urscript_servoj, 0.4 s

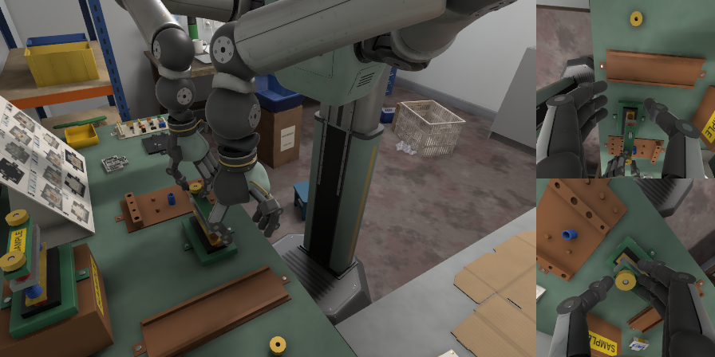R joints 103 14 -108 103 -71 10 53, 469 -16 136, -2 3 -100, -58 81 4, 35, tips 0 -27 145, 23 25 147, 0 26 147, -23 25 147. L joints 122 36 -128 110 -66 19 -33, 498 220 182, -4 1 -100, 98 -21 -4, 52, tips 0 36 145, 23 -34 146, 0 -34 147, -23 -34 146. Torso joints 742. Base. Camera 750 564 600, -54 -61 -58, -75 66 0
servoj([1.8042, 0.2459, -1.8925, 1.8061, -1.2327, 0.1808, 0.9300]) # right
rq_move(184) # right
set_thumb([0.000, -0.027, 0.145]) # right
set_index([0.023, 0.025, 0.147]) # right
set_middle([0.000, 0.026, 0.147]) # right
set_ring([-0.023, 0.025, 0.147]) # right
servoj([2.1236, 0.6329, -2.2285, 1.9278, -1.1590, 0.3318, -0.5754]) # left
rq_move(149) # left
set_thumb([0.000, 0.036, 0.145]) # left
set_index([0.023, -0.034, 0.146]) # left
set_middle([0.000, -0.034, 0.147]) # left
set_ring([-0.023, -0.034, 0.146]) # left
set_torso([0.742])
set_base([0.000, 0.000, 0.0000])

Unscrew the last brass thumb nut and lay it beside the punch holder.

servoj([1.7928, 0.2606, -1.8693, 1.8417, -1.2463, 0.1240, 1.8922]) # right
set_thumb([0.000, -0.028, 0.144]) # right
set_ring([-0.023, 0.026, 0.147]) # right
servoj([2.1252, 0.6331, -2.2283, 1.9268, -1.1601, 0.3337, -0.5767]) # left
rq_move(148) # left
set_index([0.023, -0.035, 0.146]) # left
